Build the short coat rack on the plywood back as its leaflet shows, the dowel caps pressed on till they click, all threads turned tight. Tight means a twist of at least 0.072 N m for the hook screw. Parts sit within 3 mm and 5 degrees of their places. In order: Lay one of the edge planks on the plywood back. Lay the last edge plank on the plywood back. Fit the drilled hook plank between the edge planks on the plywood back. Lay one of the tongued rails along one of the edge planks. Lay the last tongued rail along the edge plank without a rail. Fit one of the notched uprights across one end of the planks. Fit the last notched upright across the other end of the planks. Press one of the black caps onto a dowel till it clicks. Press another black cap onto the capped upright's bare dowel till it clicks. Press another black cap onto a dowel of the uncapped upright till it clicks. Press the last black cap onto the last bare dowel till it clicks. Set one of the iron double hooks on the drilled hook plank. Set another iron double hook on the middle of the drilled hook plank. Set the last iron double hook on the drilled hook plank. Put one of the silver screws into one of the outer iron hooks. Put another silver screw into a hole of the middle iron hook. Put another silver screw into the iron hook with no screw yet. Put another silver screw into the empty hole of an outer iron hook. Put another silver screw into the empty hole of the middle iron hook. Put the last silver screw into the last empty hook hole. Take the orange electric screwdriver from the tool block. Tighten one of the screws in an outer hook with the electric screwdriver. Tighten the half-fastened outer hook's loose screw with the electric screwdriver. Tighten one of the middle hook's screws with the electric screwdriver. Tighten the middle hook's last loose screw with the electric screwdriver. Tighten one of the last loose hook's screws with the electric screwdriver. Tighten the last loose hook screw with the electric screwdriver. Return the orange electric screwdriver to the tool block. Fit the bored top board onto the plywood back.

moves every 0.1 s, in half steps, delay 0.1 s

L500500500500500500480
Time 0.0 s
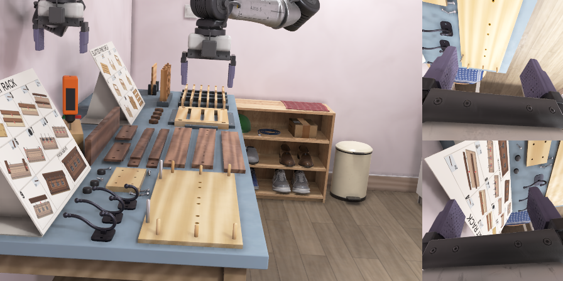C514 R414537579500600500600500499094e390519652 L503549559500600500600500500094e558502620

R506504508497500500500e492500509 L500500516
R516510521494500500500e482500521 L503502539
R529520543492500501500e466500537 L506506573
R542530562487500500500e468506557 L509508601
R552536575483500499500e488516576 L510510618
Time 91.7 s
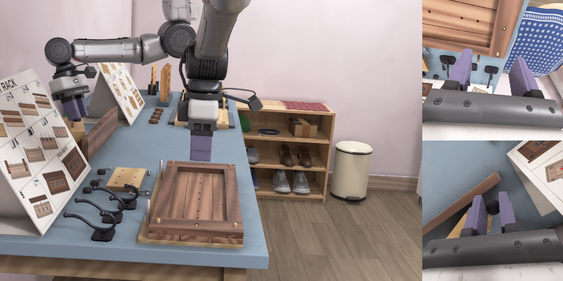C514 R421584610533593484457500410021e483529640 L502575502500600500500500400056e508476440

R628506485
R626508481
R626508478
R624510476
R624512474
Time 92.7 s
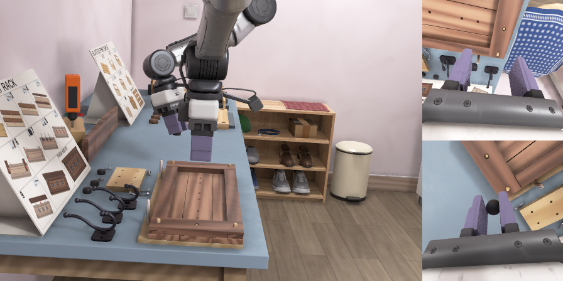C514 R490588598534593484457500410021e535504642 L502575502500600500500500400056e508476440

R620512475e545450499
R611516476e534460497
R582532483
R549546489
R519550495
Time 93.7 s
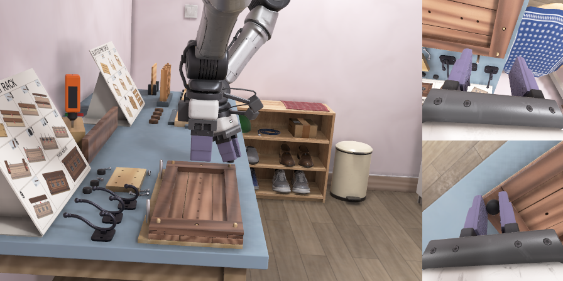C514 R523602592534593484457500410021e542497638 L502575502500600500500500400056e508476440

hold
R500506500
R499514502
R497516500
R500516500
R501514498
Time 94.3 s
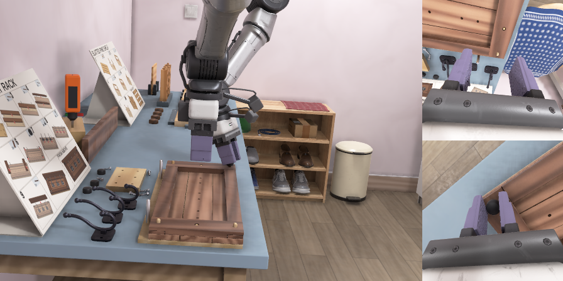C514 R522605592534593484457500410021e541498638 L502575502500600500500500400056e508476440

R498510499
R500510497
hold
R500504497
R500498497
hold
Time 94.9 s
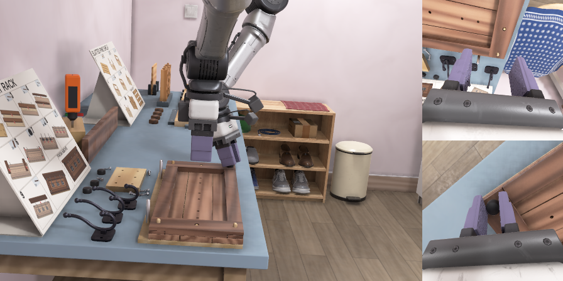C514 R523606592534593484457500410021e540499638 L502575502500600500500500400056e508476440

hold
hold
R500496497
hold
R500494497
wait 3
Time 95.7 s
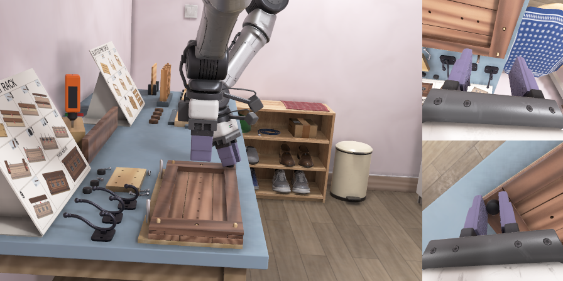C514 R523605592534593485457501410021e540499637 L502575502500600500500500400056e508476440

R500500500500500500500
hold
hold
hold
R500500500
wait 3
R500500500500500500516
hold
hold
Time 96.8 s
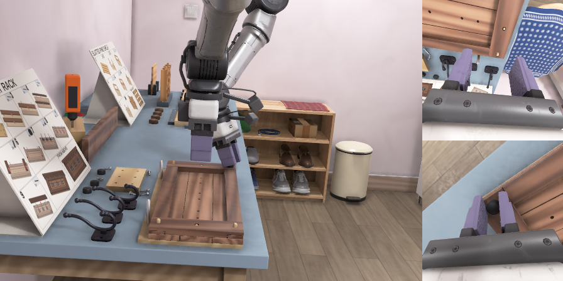C514 R523606592534593485457502410021e540499637 L502575502500600500500500400056e508476440

hold
hold
hold
R500494500
R498476499499500502500
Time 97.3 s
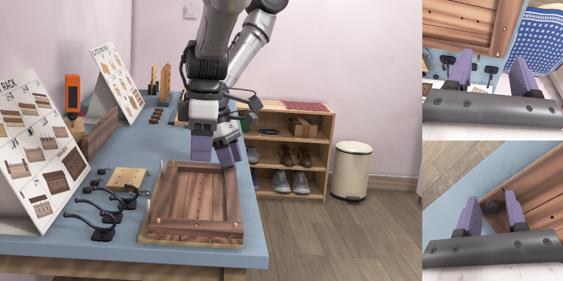C514 R523605592534593485457501410037e540499637 L502575502500600500500500400056e508476440

R491456498499502502500
R463448498503514503500
R429454495508528506500
R401476493510536506500
R387494494512542507500
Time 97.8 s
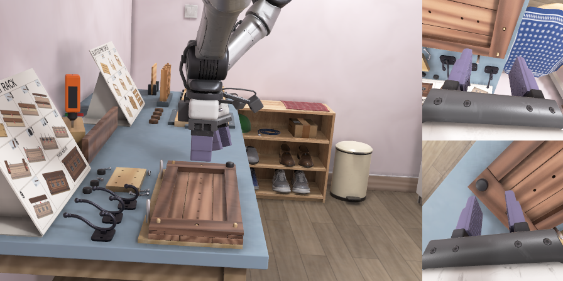C514 R512594591529594483445502417037e545494636 L502575502500600500500500400056e508476440

R379500495514544509500
R382500495514544509500e466530438
R382502495515544510500e460532435
R382502495515544510500e452540454
R383500493514544509500e441554495
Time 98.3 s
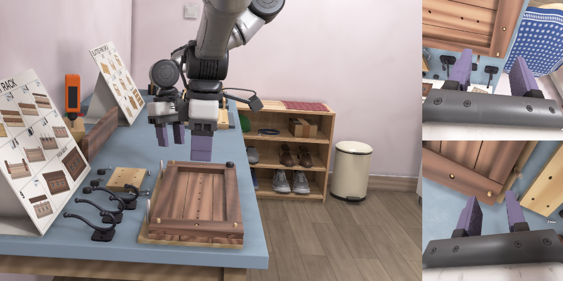C514 R479594589514598487415505448037e537501619 L502575502500600500500500400056e508476440

R382500497514544509500e433560514
R383500499514544509500e427558509
R386502496514544509500e425550489
R395512495512540507500e422544487
R412522496510532506500e426540498
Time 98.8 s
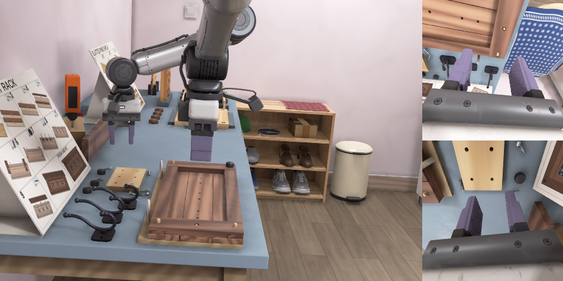C514 R447595588503600496401502488037e518516618 L502575502500600500500500400056e508476440

R448532500506520505500e444530513
R480536502503508503500e467516514
R497522500500502500500
R498506499
hold
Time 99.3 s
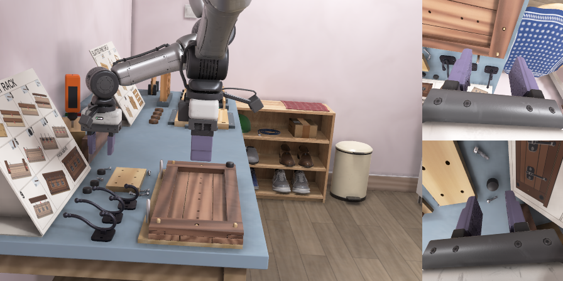C514 R437602588500600500400500501037e505523619 L502575502500600500500500400056e508476440

hold
R500516500
R500534500
R500548500
R500552500
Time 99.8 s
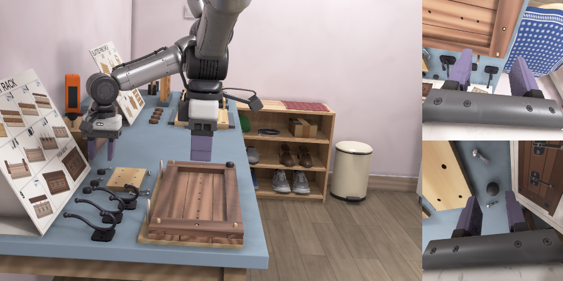C514 R437607588500600500400500500037e504523619 L502575502500600500500500400056e508476440

R500544500
R500530500
R500514500
hold
hold
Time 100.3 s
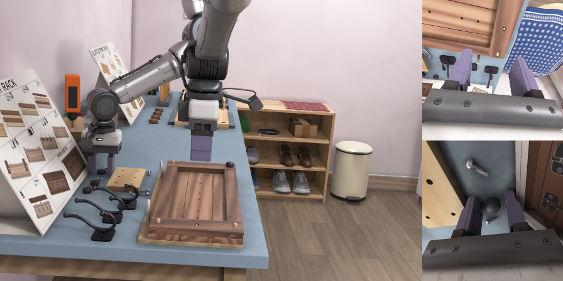C514 R437616588500600500400500500037e499525618 L502575502500600500500500400056e508476440

R500500500500500500463
hold
hold
hold
hold
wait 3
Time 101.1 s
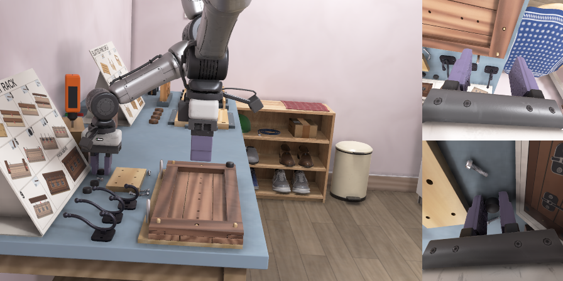C514 R437616588500600500400500500021e499525618 L502575502500600500500500400056e508476440

R500496500
R500480500
R506462500e523494506
R524446502e545486512
R550442506
R580464507
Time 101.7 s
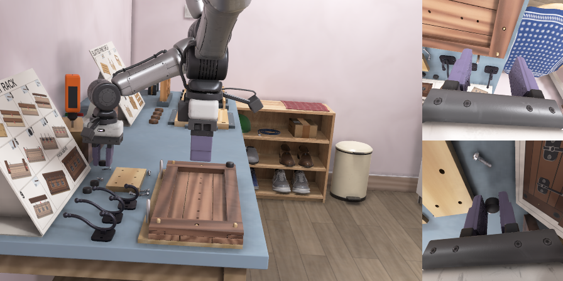C514 R439608588500600500400500501021e504523620 L502575502500600500500500400056e508476440

R602490510
R613500511e577456523
R613500511e572454526
R606500511e566454521
R597500509e557456516
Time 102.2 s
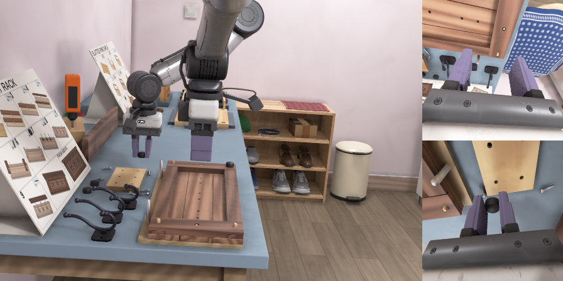C514 R466603591500600500400500500021e526512625 L502575502500600500500500400056e508476440

R576500506e539466512
R551500504
R523500501
hold
hold
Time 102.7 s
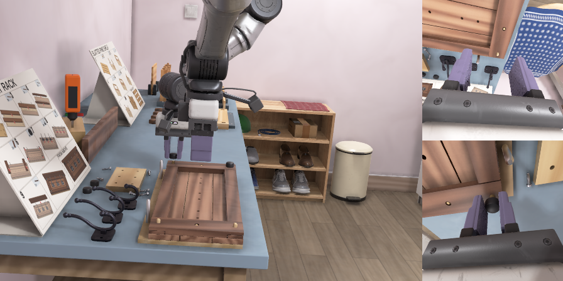C514 R484603592500600500400500501021e535504627 L502575502500600500500500400056e508476440

R500508500
R500514500
R500516500
R500516500
R500514500
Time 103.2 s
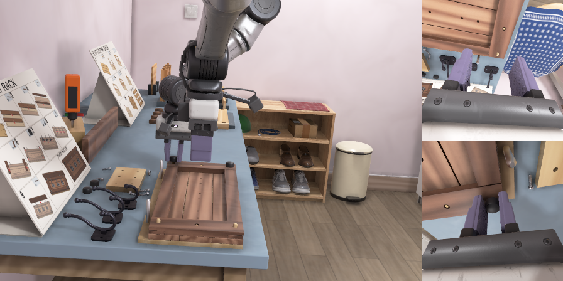C514 R484606592500600500400500500021e534505627 L502575502500600500500500400056e508476440

R500510500
R500510500
hold
R500504500
R500498500
hold
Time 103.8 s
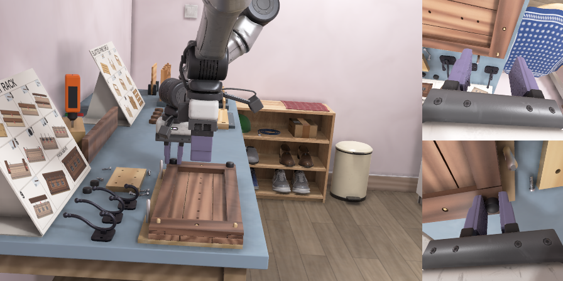C514 R484607593500600500400500501021e534505627 L502575502500600500500500400056e508476440

R500496500
hold
hold
R500500500
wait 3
R500500500500500500510 L500500500500500500473
hold
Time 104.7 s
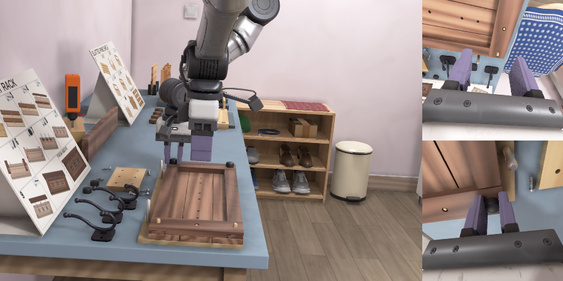C514 R484607593499600500400499501020e534505627 L502575502500600500500500400056e508476440

hold
hold
hold
hold
hold
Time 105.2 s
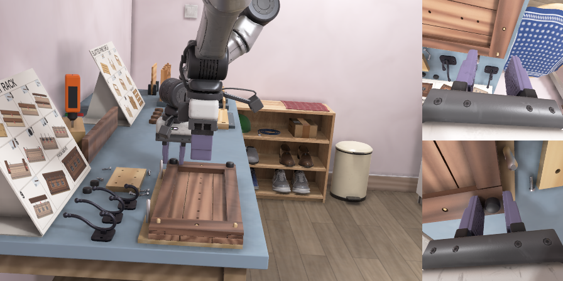C514 R484607593499600500400499501031e534505627 L502575502500600500500500400038e508476440

hold
R500494500 L495502506
R500476500 L480506520
R500454500 L463512537
R502434501 L442518556
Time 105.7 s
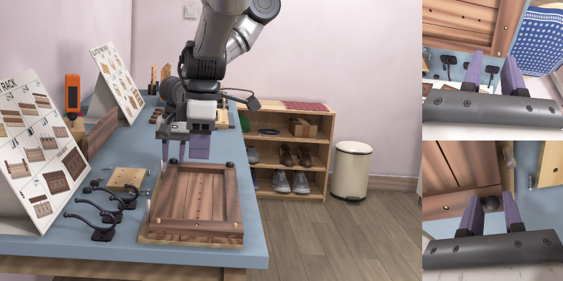C514 R484605592499600500400499501031e535504627 L500575504500600500500500400029e508478441

R500418500e536462507 L427522572
R499406502e538458508 L420524579
R498406512e535458511 L420524579
R495422537e528466529 L420524579
R490446565e517478548 L419526581
